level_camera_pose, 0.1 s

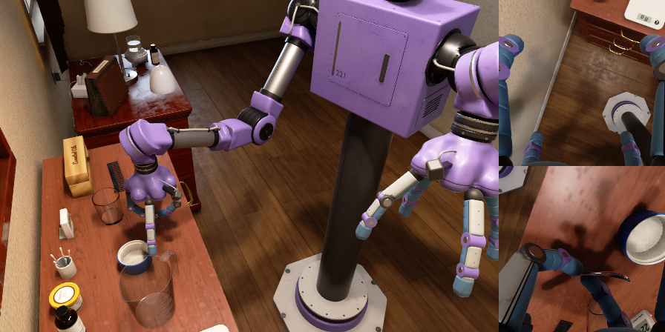R -271 815 772, -1 100 -1, -99 -1 -11, 3, tips 0 -11 163, 139 0 163, 0 12 163, -139 0 163. L 292 491 408, -17 94 -30, -99 -16 7, 195, tips 0 110 179, 110 0 179, 0 -110 179, -110 0 179. Camera 1695, 0 63 78, 100 0 0
R432704443499600499401499489003t500500500i500500500m500500500r500500500 L573623352483594470401484507195t500500500i500500500m500500500r500500500

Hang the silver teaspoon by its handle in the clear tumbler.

R429696444500600497400500498002t500500499i501500499m500498500r499500499
